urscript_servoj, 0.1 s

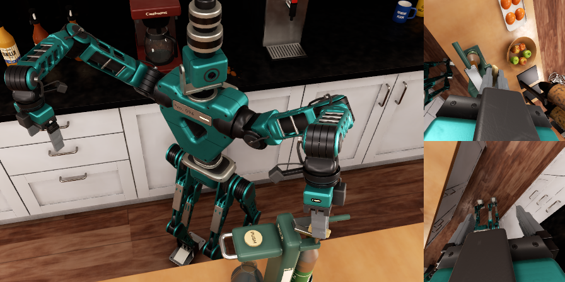R joints 143 27 -128 67 -46 102 -151, 483 -226 1274, 0 0 -100, 0 -100 0, 94. L joints -6 134 21 63 -67 104 -90, 384 539 1357, 19 27 -94, 96 16 24, 13. Torso joints 228. Camera 893 601 2093, -58 -38 -72, -55 83 1
servoj([2.4960, 0.4774, -2.2270, 1.1769, -0.7970, 1.7730, -2.6363]) # right
rq_move(0) # right
servoj([-0.1081, 2.3381, 0.3742, 1.1003, -1.1673, 1.8066, -1.5784]) # left
rq_move(220) # left
set_torso([0.228])

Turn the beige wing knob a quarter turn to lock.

servoj([2.4944, 0.4756, -2.2269, 1.1742, -0.7970, 1.7733, -2.6372]) # right
servoj([-0.0848, 2.3171, 0.3855, 1.1416, -1.1997, 1.7867, -1.7660]) # left
rq_move(228) # left
